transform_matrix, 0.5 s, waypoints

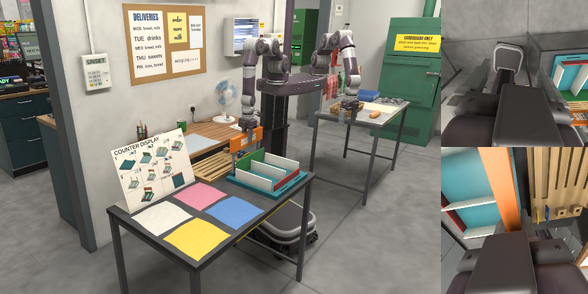R 164 -495 200, 0 -1 -100, -96 -27 0, 26. L 458 -25 293, 0 0 -100, 0 -100 0, 94. Base. Camera 1468 -1557 832, -77 52 -37, 56 83 -1
right matrix: 0.266 -0.964 0.001 0.164 -0.964 -0.266 -0.005 -0.495 0.005 0.001 -1.000 0.200; gripper: 0.026
left matrix: 1.000 0.000 -0.002 0.458 0.000 -1.000 0.002 -0.025 -0.002 -0.002 -1.000 0.293; gripper: 0.094
base: 0.000 0.000 0.000

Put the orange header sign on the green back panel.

right matrix: 0.266 -0.964 0.000 0.163 -0.964 -0.266 -0.004 -0.494 0.004 0.001 -1.000 0.191; gripper: 0.000
left matrix: 1.000 0.000 -0.003 0.458 0.000 -1.000 0.003 -0.025 -0.003 -0.003 -1.000 0.294
